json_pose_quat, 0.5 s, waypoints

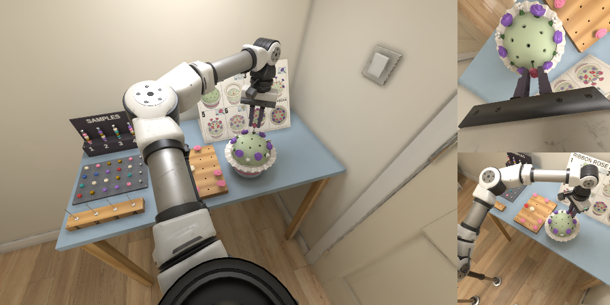R 788 -98 958, -16 6 -99, 24 97 2, 17. Base. Camera 250 -1 1376, 69 -1 -72, -1 -100 0
{"arm": {"position": [0.788, -0.098, 0.958], "rotation": [0.081, -0.122, -0.989, -0.020], "gripper": 0.017}, "base": [0.000, 0.000, 0.000]}

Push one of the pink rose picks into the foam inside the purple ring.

{"arm": {"position": [0.776, -0.095, 0.936], "rotation": [0.085, -0.117, -0.989, -0.014], "gripper": 0.015}}
